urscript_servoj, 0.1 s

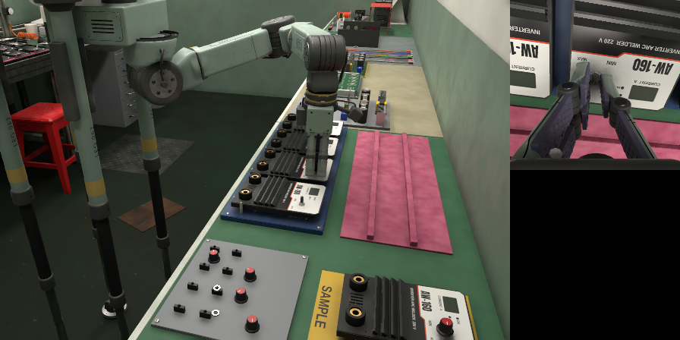R joints -48 101 81 116 76 93 -77, 644 -89 853, 0 0 -100, -13 99 0, 10. Torso joints 580. Base. Camera 735 -927 1264, -24 86 -45, 96 26 0
servoj([-0.8315, 1.7662, 1.4187, 2.0322, 1.3265, 1.6186, -1.3482])
rq_move(233)
set_torso([0.580])
set_base([0.000, 0.000, 0.0000])

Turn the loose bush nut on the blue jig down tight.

servoj([-0.8164, 1.7271, 1.3986, 2.0308, 1.3525, 1.6553, -0.8492])
rq_move(235)
